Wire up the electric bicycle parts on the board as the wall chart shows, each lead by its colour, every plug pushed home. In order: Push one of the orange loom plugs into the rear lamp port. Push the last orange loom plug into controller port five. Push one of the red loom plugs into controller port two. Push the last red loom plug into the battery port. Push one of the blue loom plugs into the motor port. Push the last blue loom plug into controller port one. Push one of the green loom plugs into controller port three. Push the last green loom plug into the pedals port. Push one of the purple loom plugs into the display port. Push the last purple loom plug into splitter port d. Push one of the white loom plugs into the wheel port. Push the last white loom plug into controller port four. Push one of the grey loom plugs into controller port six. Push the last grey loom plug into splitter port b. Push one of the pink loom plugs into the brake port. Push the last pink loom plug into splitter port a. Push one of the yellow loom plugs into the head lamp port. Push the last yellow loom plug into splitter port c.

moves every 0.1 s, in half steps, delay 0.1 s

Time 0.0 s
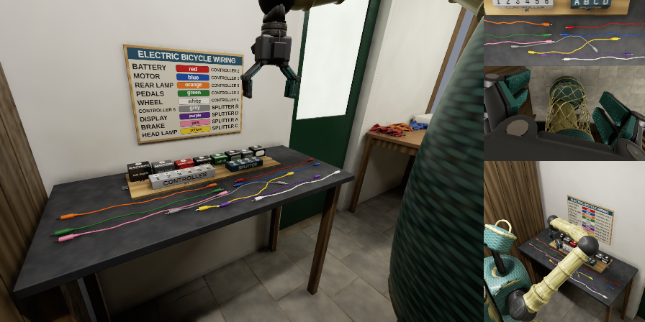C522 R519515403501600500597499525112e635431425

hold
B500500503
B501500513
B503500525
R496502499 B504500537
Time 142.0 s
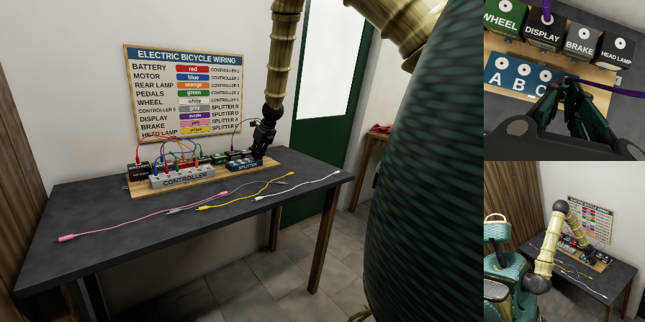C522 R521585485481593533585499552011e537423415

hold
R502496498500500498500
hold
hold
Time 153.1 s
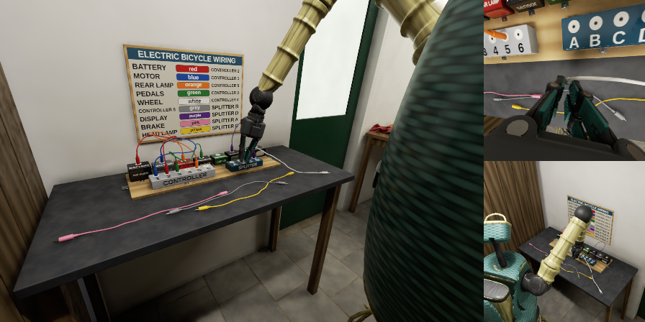C522 R505575449478597494595523521011e577416438

R474504530532478493500
R474504530532478491500
R474506532532478491500
R470506541530480493500
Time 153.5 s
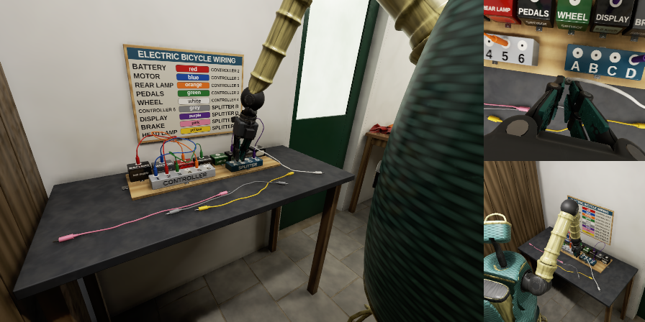C522 R500576456483598513591511540011e556412421

R458506564523486496500
R449504582514492499500
R447504592
R450502589
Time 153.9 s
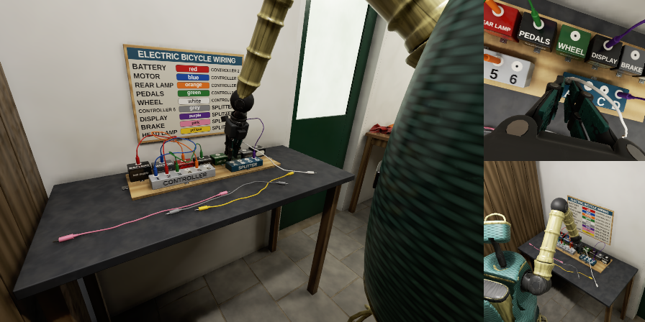C522 R489577471484595527586499552011e542419416

R456500575e516536560
R465498559e514530547
R477498541
R486498524
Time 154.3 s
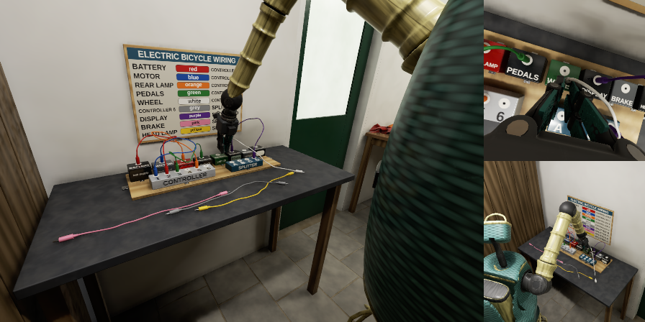C522 R480577486484595527586499552011e545426427

R494498511
hold
hold
hold
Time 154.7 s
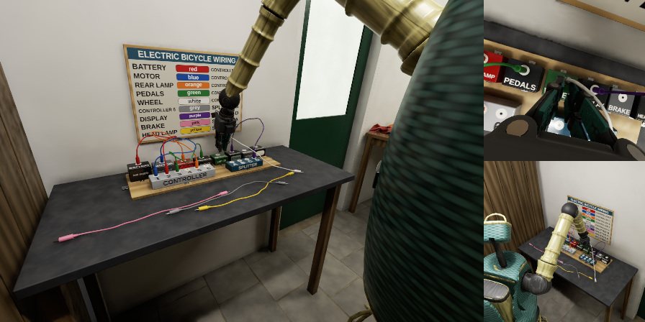C522 R479577488484595528586500552011e545426428

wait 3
R498500498
R497502495502498500500
R493506495
R493506493504500501500
R495506495
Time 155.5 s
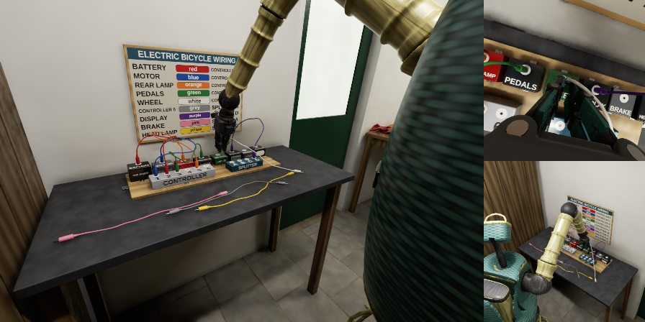C522 R479578488483594528585499552011e544427427

R497508495502500500500
R498510498
R500512500
R500512500
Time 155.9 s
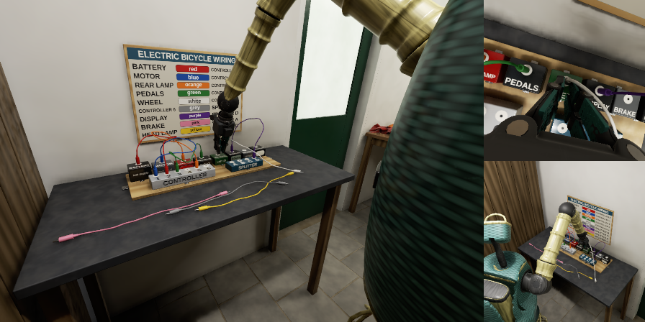C522 R478580487483594530585499552011e540428425

R500512498
R500514500
R500516500
R500514500
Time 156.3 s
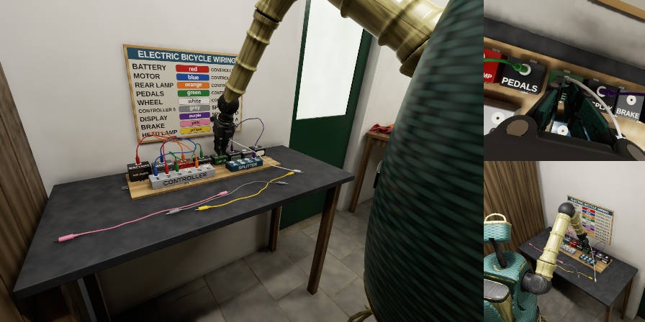C522 R478582487483594530585499552011e539429424

R500518500
R500522500
R500526500
R500524500
